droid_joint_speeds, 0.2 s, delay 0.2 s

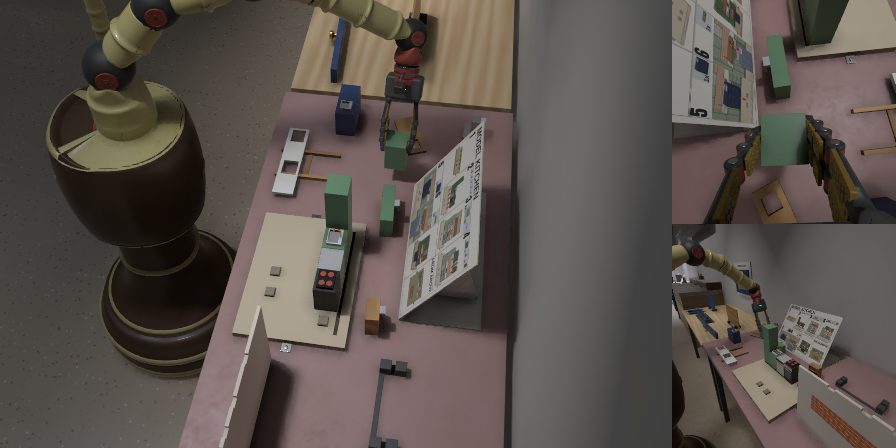R joints -5 42 24 58 -29 68 -57, 741 -67 125, -12 -46 -88, -97 24 0, 53. Torso joints 219. Base. Camera 596 -1389 1511, -1 61 -79, 100 -1 -2

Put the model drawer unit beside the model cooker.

[0.28, -0.27, -0.03, 0.16, -0.04, 0.01, -0.30, 0.66, 0.000, 0.000, 0.000, 0.00]
